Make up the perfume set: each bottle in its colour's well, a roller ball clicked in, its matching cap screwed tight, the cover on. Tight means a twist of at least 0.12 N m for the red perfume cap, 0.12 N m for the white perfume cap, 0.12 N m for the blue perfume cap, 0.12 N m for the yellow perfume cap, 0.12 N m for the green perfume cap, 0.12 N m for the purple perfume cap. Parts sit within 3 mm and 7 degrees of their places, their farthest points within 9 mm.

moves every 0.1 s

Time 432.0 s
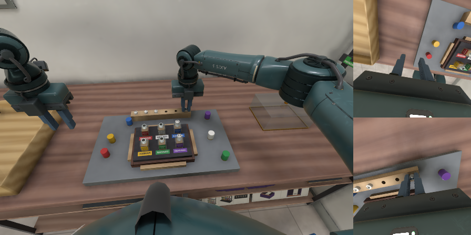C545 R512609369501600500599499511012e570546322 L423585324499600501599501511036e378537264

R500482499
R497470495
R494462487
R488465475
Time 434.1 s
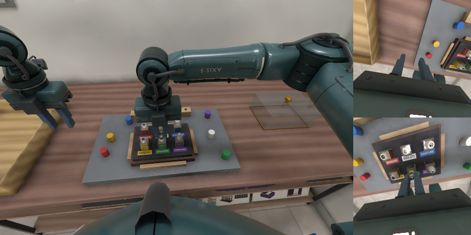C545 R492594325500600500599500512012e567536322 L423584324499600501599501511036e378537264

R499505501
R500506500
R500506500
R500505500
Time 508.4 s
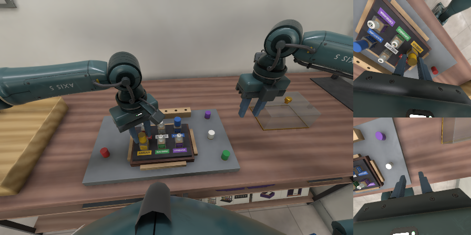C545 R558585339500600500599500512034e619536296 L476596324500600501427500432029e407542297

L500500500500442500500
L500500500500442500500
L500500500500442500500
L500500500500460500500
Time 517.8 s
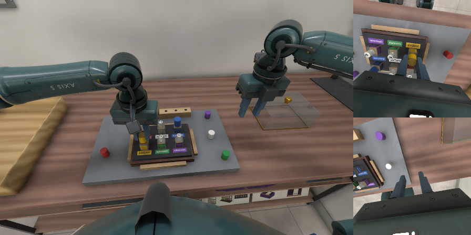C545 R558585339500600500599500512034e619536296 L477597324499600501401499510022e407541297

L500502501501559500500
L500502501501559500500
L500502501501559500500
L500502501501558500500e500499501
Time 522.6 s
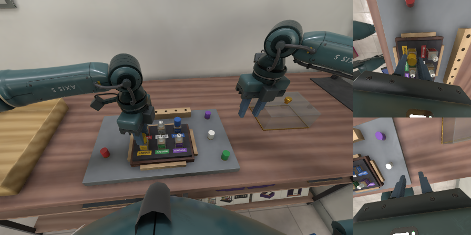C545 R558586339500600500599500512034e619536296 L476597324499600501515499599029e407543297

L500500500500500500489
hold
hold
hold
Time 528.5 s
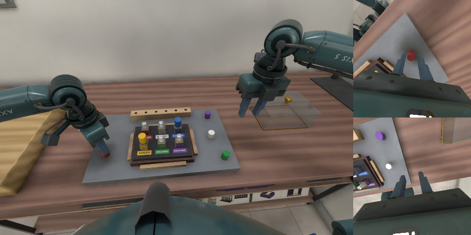C545 R558585339500600500599500512034e619536296 L443608321499600501428499569034e384546276

L501514498
L501512499
L500508500
hold
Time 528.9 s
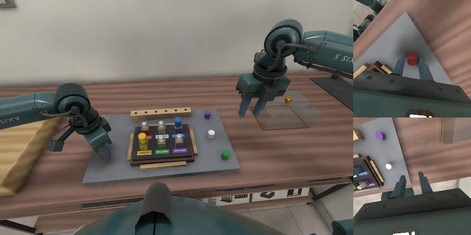C545 R558585339500600500599500512034e619536296 L444612320499600501428499569034e385548276

hold
hold
L500499500500500500466
hold
L500500500
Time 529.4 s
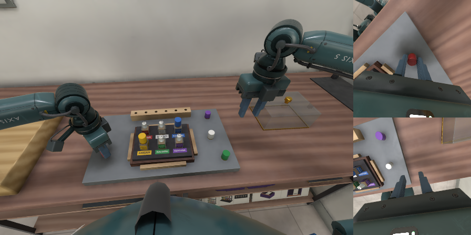C545 R558585339500600500599500512034e619536296 L444612320499600501428499569023e385548276

hold
hold
hold
L500496500500497500500
L500484500500489500500
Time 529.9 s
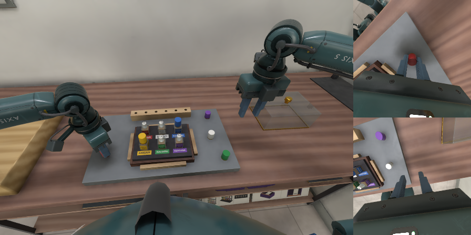C545 R558585339500600500599500512034e619536296 L444611320499600501425499567022e385548276

L501472501500477500500
L503466502500463500500
L505465503500453500500
L509466505500448500500e505485508
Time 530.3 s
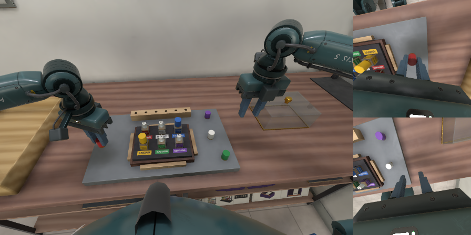C545 R558585339500600500599500512034e619536296 L445597321499600501402499518022e385543276

Re500498500 L513469508500447499500e510484512
L519473511500447500500
L524480514500446500500
L529488516500446500500
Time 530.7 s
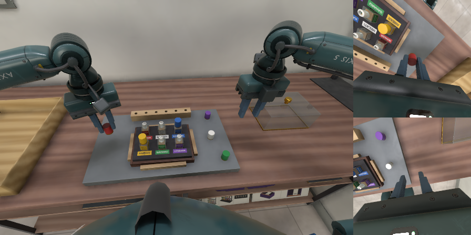C545 R558586339500600500599500512034e619536296 L453588326499600501417500445022e391538283

L531495517500446499500
L532499518500447499500
L532500519501447500500
L531503518501447500500e528496519
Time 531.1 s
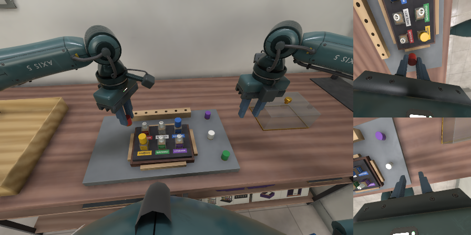C545 R558586339500600500599500512034e619536296 L467587334499600501478500403022e402538293

L528505516501452500500
L521509512500466499500
L514511508500480499500
L506508503500491500500
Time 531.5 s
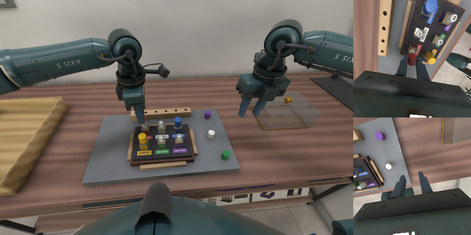C545 R558585339500600500599500512034e619536296 L474590339499600501521501402022e411537299

hold
L500500500
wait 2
L501502499
L502503499
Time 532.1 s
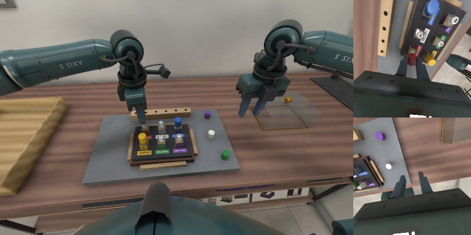C545 R558585339500600500599500512034e619536296 L475591339499600501522501402022e411538299

L502505500
L501506500
L500507500
L499506500
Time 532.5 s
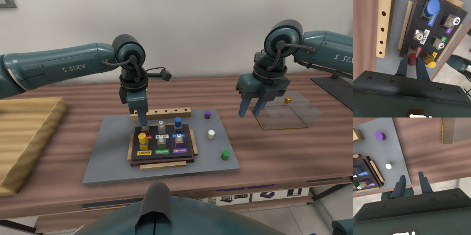C545 R558585339500600500599500512034e619536296 L475593339499600501521501402022e412539299

L499506500
L500506500
L500506500
L500505500
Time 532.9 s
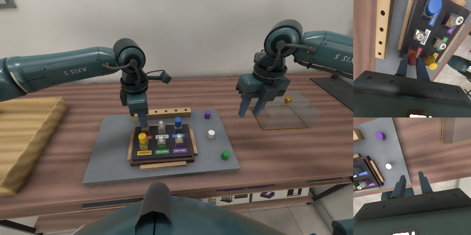C545 R558585339500600500599500512034e619536296 L475595339499600501521501402022e411540300

hold
hold
L500505500499522500500
L500506500499545500500
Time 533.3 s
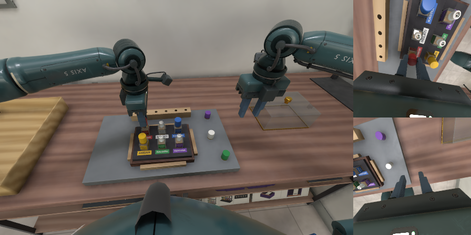C545 R558586339500600500599500512034e619536296 L475596339499600501502501400022e411540300

L500505500500557500500
L500501500501554500500
L500501500501535500500
L500501500500514500500
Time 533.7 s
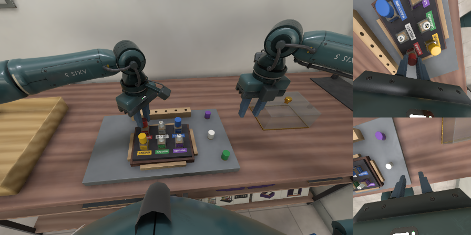C545 R558585339500600500599500512034e619536296 L475596339499600501444501417022e411541299

hold
hold
L500501500500523500500
L500501500500546500500
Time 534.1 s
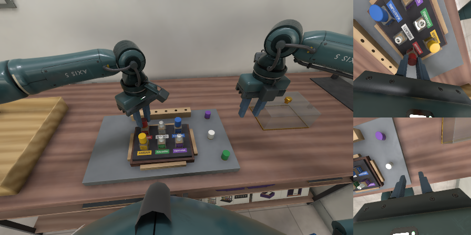C545 R558585339500600500599500512034e619536296 L475596339499600501428500431022e411541299

L500501500500558500500
L500501500500559500500e500498500
L500501500500559500500
L500501500500559500500
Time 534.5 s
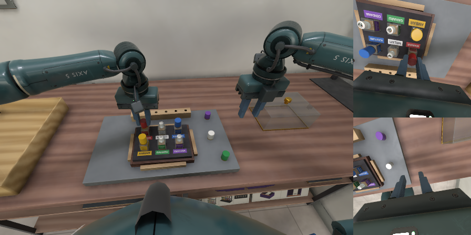C545 R558586339500600500599500512034e619536296 L475596339499600501400499507022e411541299

L500501500500559500500
L500501500500558500500
L500501500500558500500
L500501500500559500500
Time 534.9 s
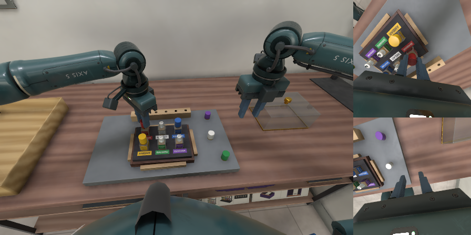C545 R558586339500600500599500512034e619536296 L475596339499600501438499579022e411541299

L500501500500559500500
L500501500500559500500
L500501500500558500500
L500501500500559500500
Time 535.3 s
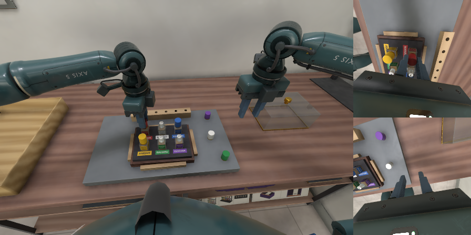C545 R558586339500600500599500512034e619536296 L475597339500600501517499599022e411542299

L500501500500559500500e500498501
L500501500500559500500
L500501500500558500500
L500501500500558500500
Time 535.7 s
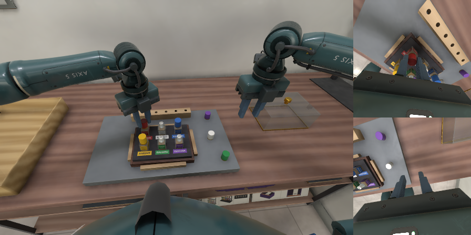C545 R558586339500600500599500512034e619536296 L475597339500600501585500553022e411541299

L500501500500558501500
L500501500501559501500
L500501500500559500500
L500501500500559500500
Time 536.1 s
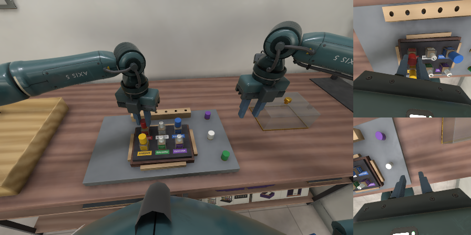C545 R558586339500600500599500512034e619536296 L475597339500600501596500473022e411542299

L500501500500559500500
L500501500501555500500
L500501500500535500500
L500501500500514500500
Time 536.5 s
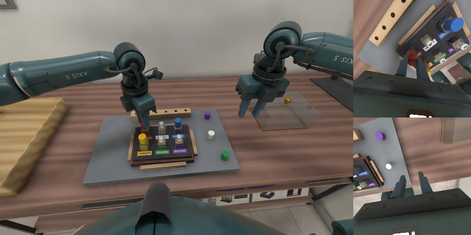C545 R558586339500600500599500512034e619536296 L475597339500600501562501422022e411542299

hold
hold
L500501500500499500510
L500501500500499500507
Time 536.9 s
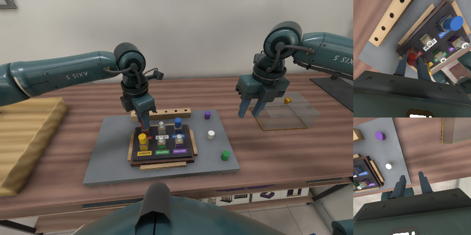C545 R558586339500600500599500512034e619536296 L475597339500600501562501421029e411542299

hold
hold
L500499500500496500500
L500499500500477500500
